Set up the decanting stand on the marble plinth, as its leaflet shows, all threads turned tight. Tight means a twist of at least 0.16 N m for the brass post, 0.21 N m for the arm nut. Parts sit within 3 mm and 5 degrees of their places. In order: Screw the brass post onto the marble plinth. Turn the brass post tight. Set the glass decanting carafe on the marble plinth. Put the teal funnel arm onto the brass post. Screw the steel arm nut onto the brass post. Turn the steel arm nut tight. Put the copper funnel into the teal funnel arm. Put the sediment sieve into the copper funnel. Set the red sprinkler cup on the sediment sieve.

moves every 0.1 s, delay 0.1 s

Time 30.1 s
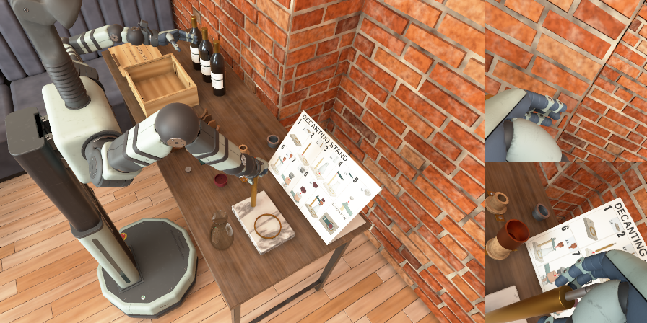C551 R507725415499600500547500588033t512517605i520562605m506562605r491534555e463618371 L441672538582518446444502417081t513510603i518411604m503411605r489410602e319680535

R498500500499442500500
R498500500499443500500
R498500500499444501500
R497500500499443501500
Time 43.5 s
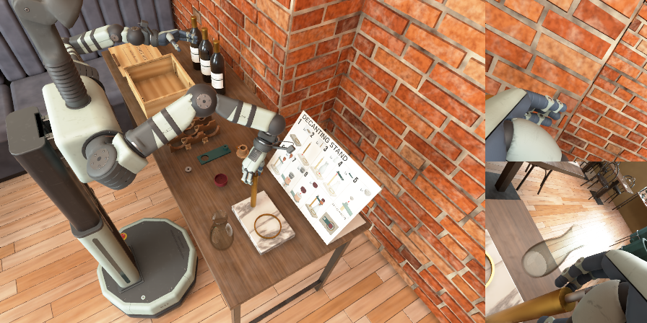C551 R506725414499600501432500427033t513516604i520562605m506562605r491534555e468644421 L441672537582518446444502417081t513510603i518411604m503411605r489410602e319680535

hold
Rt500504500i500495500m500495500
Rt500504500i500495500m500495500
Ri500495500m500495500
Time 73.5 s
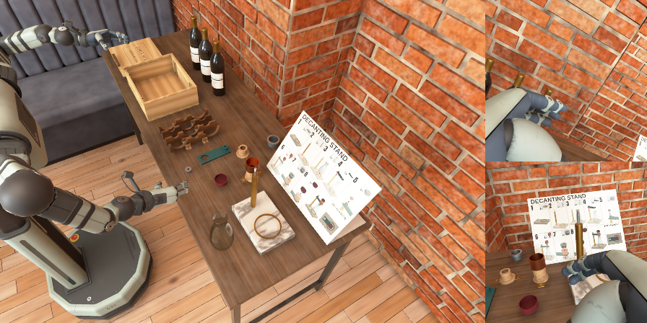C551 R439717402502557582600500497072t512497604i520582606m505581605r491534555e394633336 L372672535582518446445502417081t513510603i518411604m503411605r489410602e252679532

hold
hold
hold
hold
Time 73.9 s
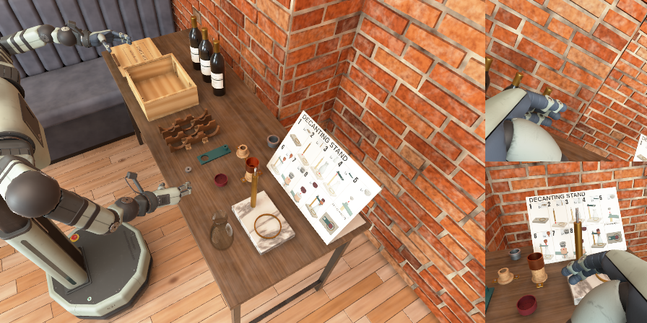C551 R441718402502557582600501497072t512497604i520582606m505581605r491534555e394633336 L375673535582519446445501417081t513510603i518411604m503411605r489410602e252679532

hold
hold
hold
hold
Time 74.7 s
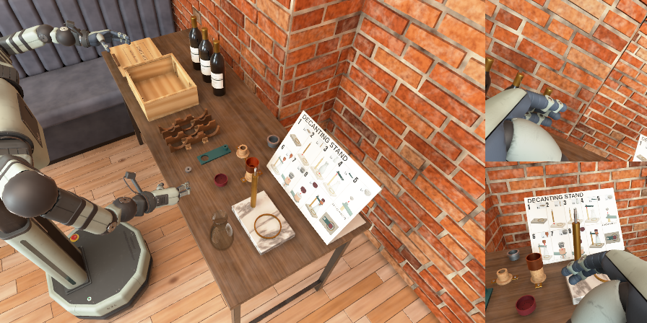C551 R441718401504557582600501494072t512497604i520582606m505581605r491534555e394633336 L374672535582518446445502417081t513510603i518411604m503411605r489410602e252680532

R512506475501521499500
R516508468501529499500
R519509462501534499500
R520509460501537499500
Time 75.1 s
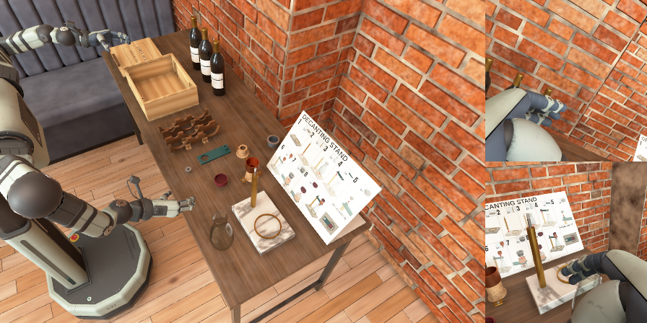C551 R449721387537557574589501455072t512497604i520582606m505582605r491534555e396636336 L374673535582518446445502417081t513510603i518411604m503411605r489410602e252679532

R521509462501536499500
R517507470501529498500
R513504478501522498500e500508494
R509504481500517499500e494518482
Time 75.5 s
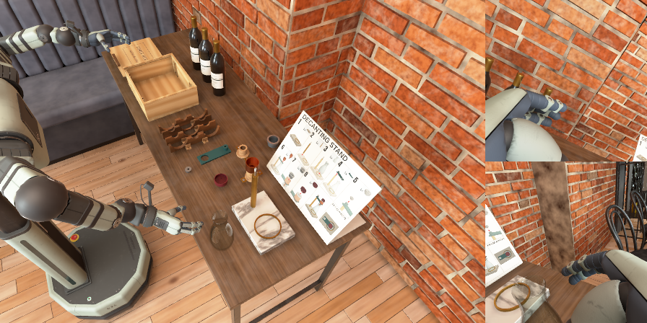C551 R457725375563556554565500424072t512497604i520582606m505582605r491534555e397638337 L374673535582518446445501417081t513510603i518411604m503411605r489410602e252679532

R507502484500514499500e493527477
R504502488500510500500e493527479
R502501492500506500500e495518487
Re498509494
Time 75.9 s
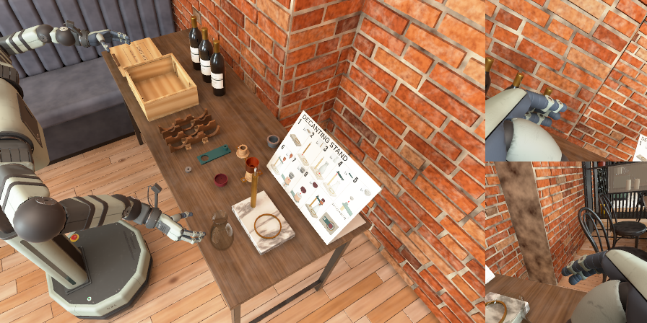C551 R461726370572555543551500414072t512497604i520582606m505582605r491534555e395646329 L374672535582518446445502417081t513510603i518411604m503411605r489410602e252680532

hold
hold
hold
hold
R498500499
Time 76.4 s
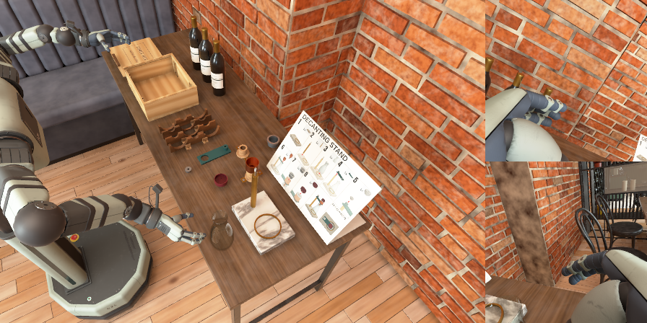C551 R461726369572555542550500413072t512497604i520582606m505582605r491534555e395648328 L374673535582518446445502417081t513510603i518411604m503411605r489410602e252679532

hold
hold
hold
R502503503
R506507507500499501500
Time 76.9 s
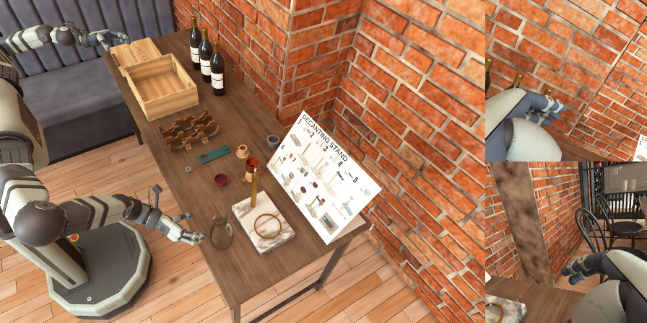C551 R461726369572555542550500413072t512497604i520582606m505582605r491534555e395648328 L374673535582518446445502417081t513510603i518411604m503411605r489410602e252679532

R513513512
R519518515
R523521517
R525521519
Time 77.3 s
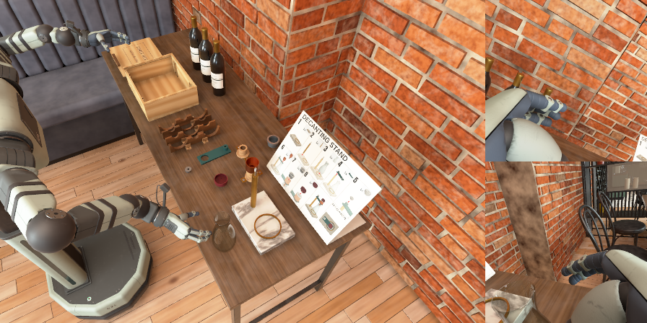C551 R466731373572556542550500414072t512497604i520582606m505582605r491534555e398657329 L374672535582518446445502417081t513510603i518411604m503411605r489410602e252679532

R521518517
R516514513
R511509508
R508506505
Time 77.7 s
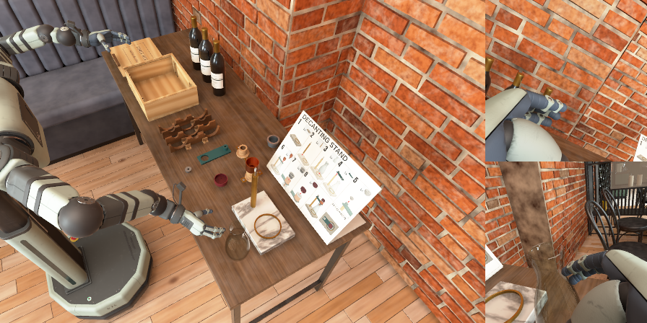C551 R475739380572556542550500414072t512497604i520582606m505582605r491534555e407661340 L374673535582518446445501417081t513510603i518411604m503411605r489410602e252679532

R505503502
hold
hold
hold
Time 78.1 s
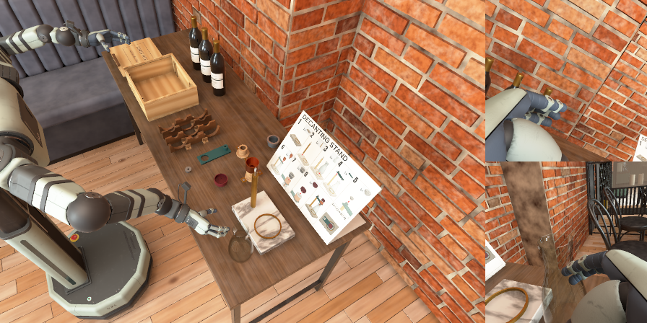C551 R478741382572556542550500414072t512497604i520582606m505582605r491534555e409663343 L374672535582518446445502417081t513510603i518411604m503411605r489410602e252680532

hold
hold
R495497497
R490493494
R484486488
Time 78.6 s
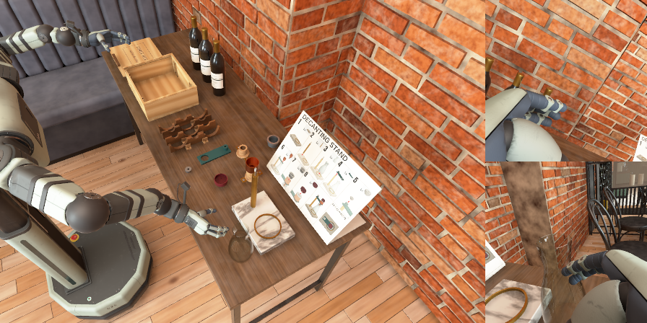C551 R477740381572556542550500414072t512497604i520582606m505582605r491534555e409662343 L374673535582518446445501417081t513510603i518411604m503411605r489410602e252679532

R481481481
R491477468501500499500e475483471
R505477457501500498500
R512479457501500498500
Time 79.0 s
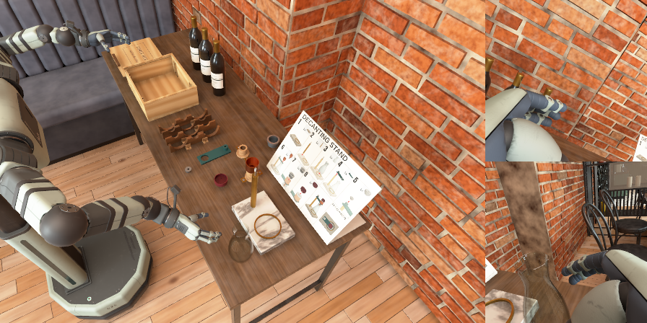C551 R472732371572555542551500414072t512497604i520582606m505582605r491534555e401658332 L374673535582518446445502417081t513510603i518411604m503411605r489410602e252680532

R512483464
R509487474500500499500
R505491484
R502496492500501499500
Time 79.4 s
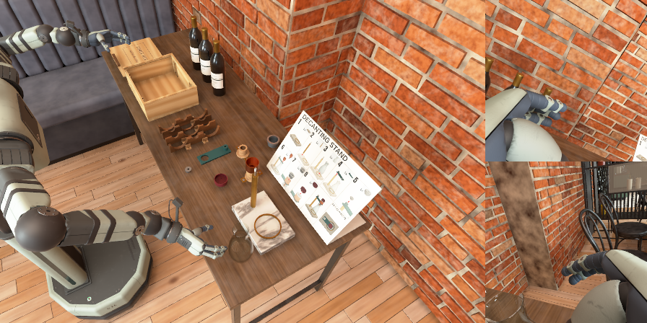C551 R478726358573553543551500414072t512497604i520582606m505582605r491534555e394650327 L374672535582518446445502417081t513510603i518411604m503411605r489410602e252680532

hold
hold
R498499500
R499500501
R502503504
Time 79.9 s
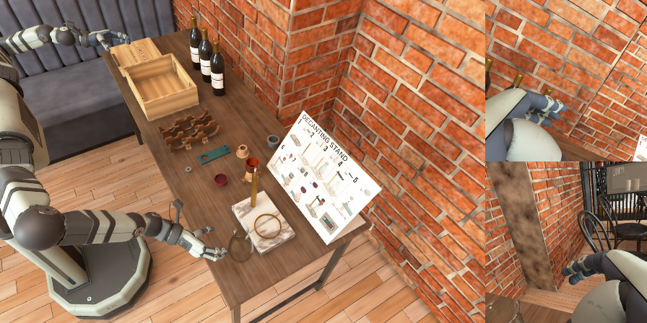C551 R478726358573553543550500414072t512497604i520582606m505582605r491534555e394650327 L374672535582518446445502417081t513510603i518411604m503411605r489410602e252680532

R506507507
R512512512
R518517517
R522521519501499500500
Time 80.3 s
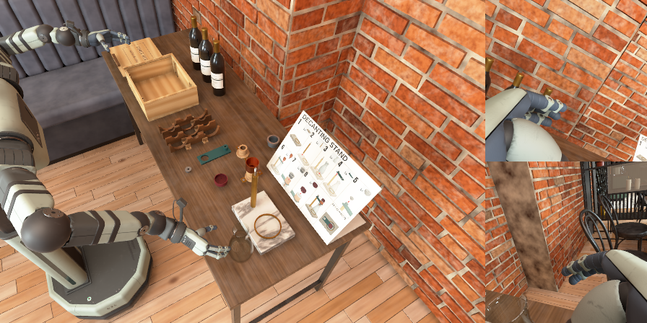C551 R481729361574553542550500414072t512497604i520582606m505582605r491534555e397655328 L374672535582518446445502417081t513510603i518411604m503411605r489410602e252680532

R523521520
R520517517
R515512512
R511507508
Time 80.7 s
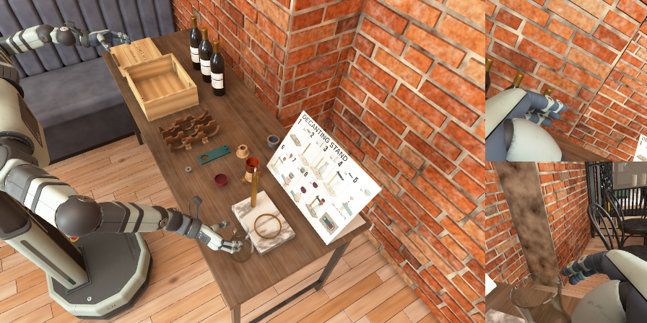C551 R491738368573553543551500414072t512497604i520582606m505582605r491534555e407660340 L374673535582518446445501417081t513510603i518411604m503411605r489410602e252680532

R507505505
R504502502
hold
hold
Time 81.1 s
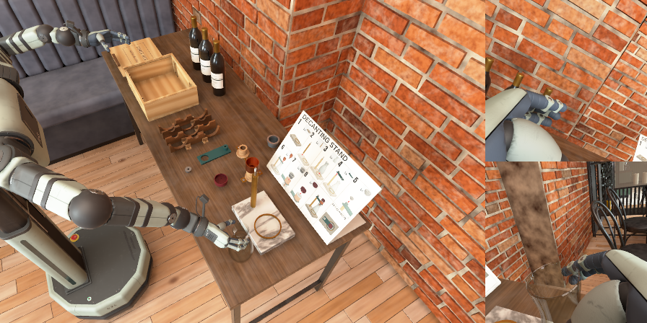C551 R494740371573553543551500414072t512497604i520582606m505582605r491534555e410662345 L374672535582518446445502417081t513510603i518411604m503411605r489410602e252680532

hold
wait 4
R499500496
R500501494
R500500495
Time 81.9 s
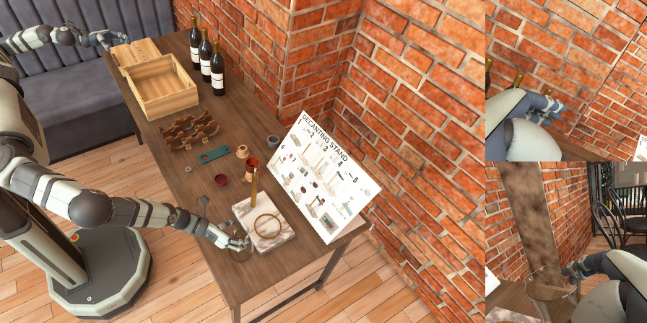C551 R494741370573553543551500414072t512497604i520582606m505582605r491534555e410662345 L374673535582518446445502417081t513510603i518411604m503411605r489410602e252680532

hold
R499499499
hold
Rt500502500m500499500
Rt500505500i500496500m500496500
Rt500505500
Rt500505500m500495500
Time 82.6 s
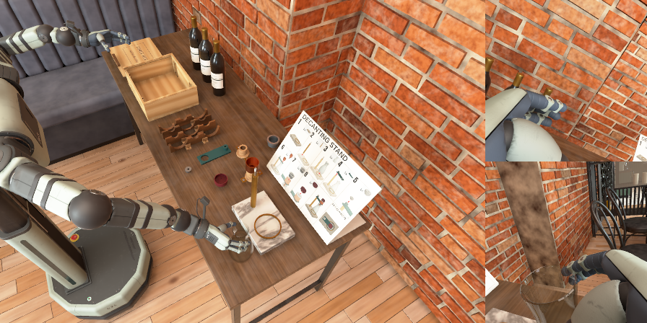C551 R495741369573553543551500414069t512499604i520581606m505580605r491534555e410662345 L374672535582518446445502417081t513510603i518411604m503411605r489410602e252680532

Rt500505500i500497500m500495500
Rt500505500i500497500m500495500
Rt500505500i500497500m500495500
Rt500505500i500497500m500495500
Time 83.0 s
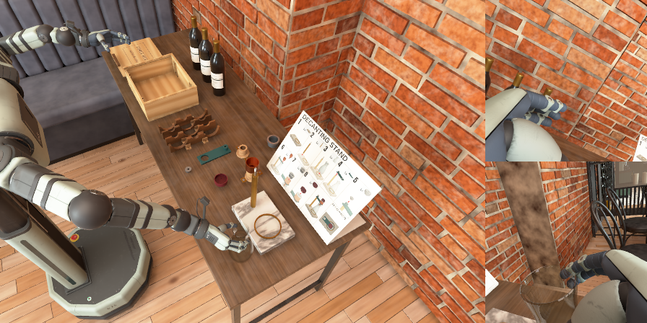C551 R495741369573553543551500414058t513505604i520576606m505574605r491534555e410662345 L374672535582518446445502417081t513510603i518411604m503411605r489410602e252680532

Rt500504500i500497500m500495500
Rt500504500i500497500m500495500
Rt500504500i500497500m500495500
Rt500499500i500497500m500495500
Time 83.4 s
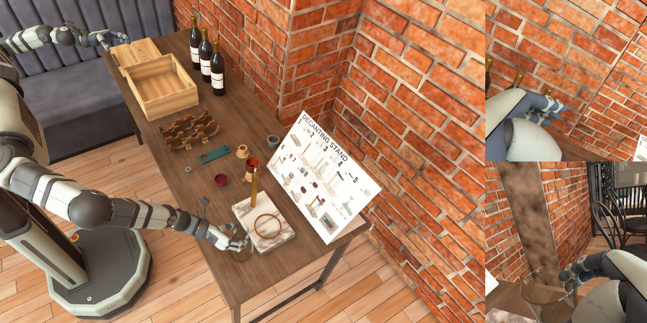C551 R495741369573553543551500414048t512509604i520572606m505568606r491534555e410662345 L374672535582518446445502417081t513510603i518411604m503411605r489410602e252680532

Ri500496500m500499500
hold
Ri500496500
Ri500495500
Ri500495500
Rt500504500i500499499m500498499
Rt501510499i500497499m500495498r500500498
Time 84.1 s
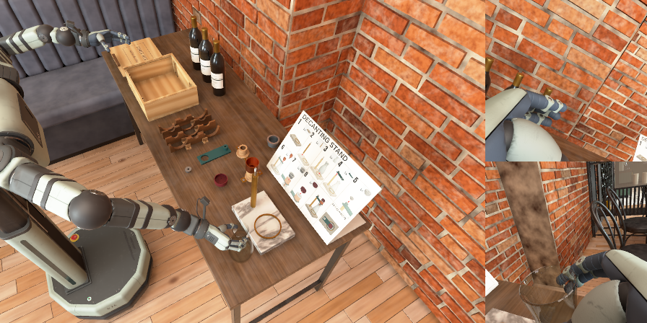C551 R495741369573553543551500414046t512508604i520566606m505567606r491534555e410662345 L374672535582518446445502417081t513510603i518411604m503411605r489410602e252680532

Rt501515499i499494499m500493498
Rt501515498i499493499r500500497
Rt501515498i499491499m500492499
R499498500r500500498
R499493499r500500498
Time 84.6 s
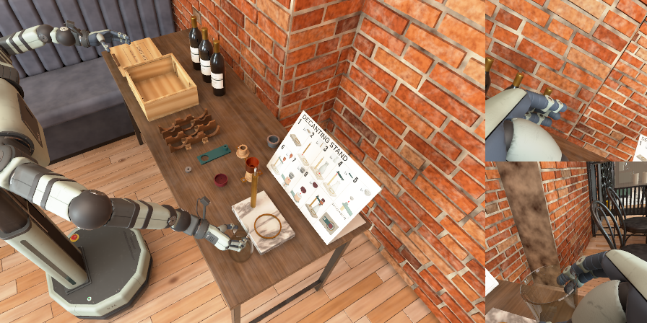C551 R495741369573553543551500414043t512511604i520566605m505566605r491534552e410662345 L374672535582518446445502417081t513510603i518411604m503411605r489410602e252680532

R498487499m500492498r500500498
R498476499
R498468499r500500498
R498469499
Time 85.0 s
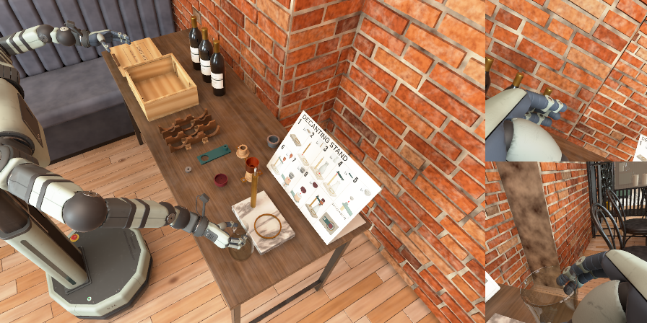C551 R495735369573553543551500414042t512510604i520565605m505565605r492534550e408659342 L374673535582518446445501417081t513510603i518411604m503411605r489410602e252680532

R498478499
R499488500r500501498
hold
hold
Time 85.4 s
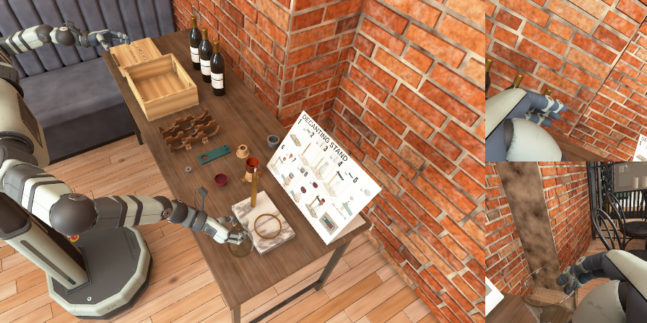C551 R495727369573553543551500414042t512510604i520565605m505565605r491534548e405656338 L374672535582518446445502417081t513510603i518411604m503411605r489410602e252680532

hold
R501498499500498500500t503515498i500493499r500501499
R505497498500494500500
R511496497500488500500
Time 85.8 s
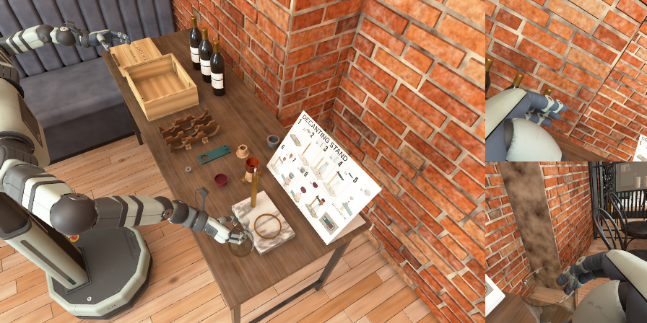C551 R496727369572553545553500415043t512510604i520565605m505565605r491535547e405656338 L374673535582518446445502417081t513510603i518411604m503411605r489410602e252680532

R515495497500484500500
R513495498500485500500
R508495499500489499500
hold
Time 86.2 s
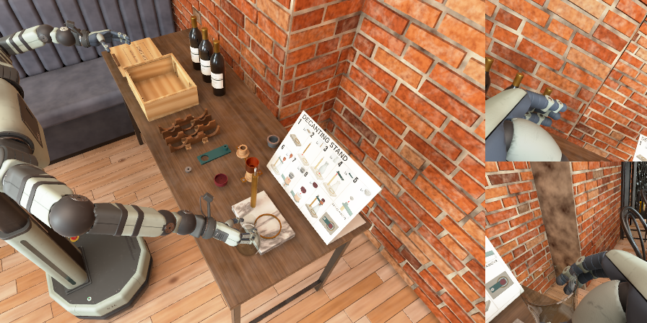C551 R501726369561553558569501427043t512510604i520565605m505565605r491536547e405656337 L374672535582518446445502417081t513510603i518411604m503411605r489410602e252680532

R499497500
R498498500500500500500
hold
R499498500
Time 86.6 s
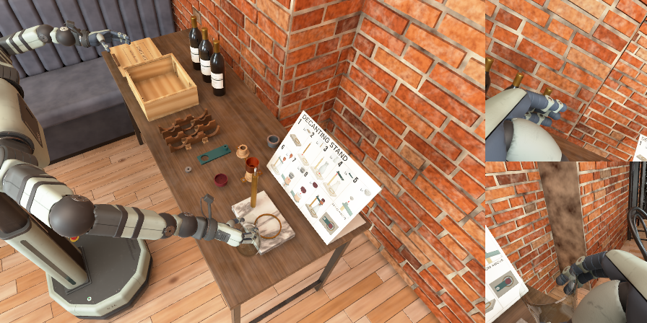C551 R502726369560553560571500429043t512510604i520565605m505565605r491536547e405656337 L374672535582518446445502417081t513510603i518411604m503411605r489410602e252680532

R503498504
R507498510
R512498519
R517499525
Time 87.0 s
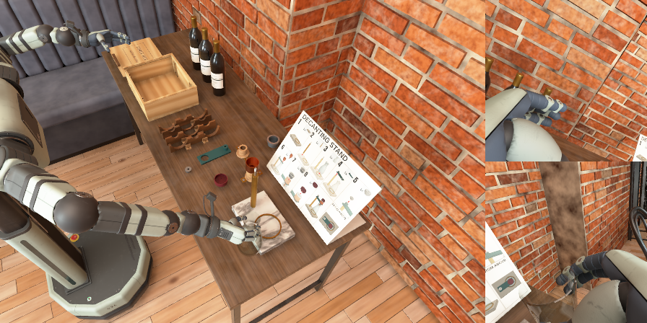C551 R504726371560553560571500429042t512510604i520565605m505565605r491536547e406656340 L374672534582518446445502417081t513510603i518411604m503411605r489410602e252680532

R520499529
R521499530
R521498529
R520499528
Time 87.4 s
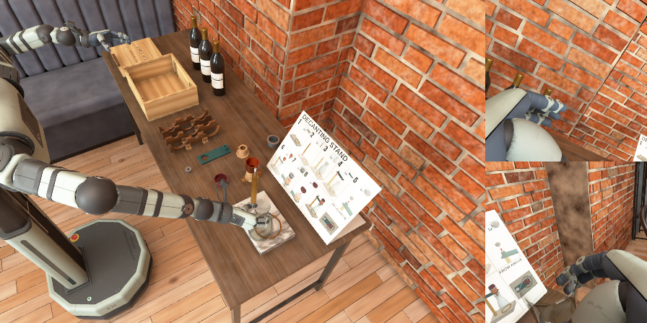C551 R514727385560553560571500429042t512510604i520565605m505565605r491536547e414659356 L374673535582518446445501417081t513510603i518411604m503411605r489410602e252680532

R515503522
R509508516
R504509507
R501507502
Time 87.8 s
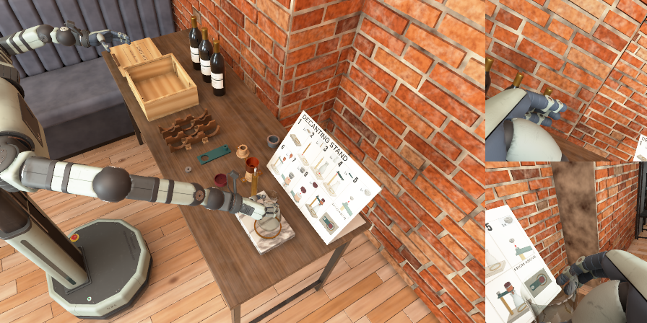C551 R519730392560553560571500429042t513510604i520565605m505565605r491536547e417664364 L374673535582518446445501417081t513510603i518411604m503411605r489410602e252680532

hold
hold
hold
hold
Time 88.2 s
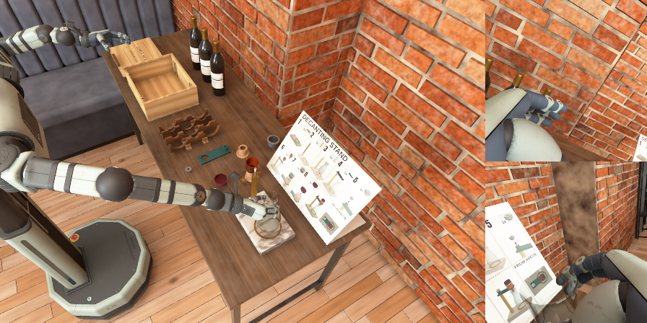C551 R520731392560553560570500429042t512510604i520565605m505565605r491536547e417666365 L374672535582518446445502417081t513510603i518411604m503411605r489410602e252680532

hold
R499499499
R500500500
R500502501
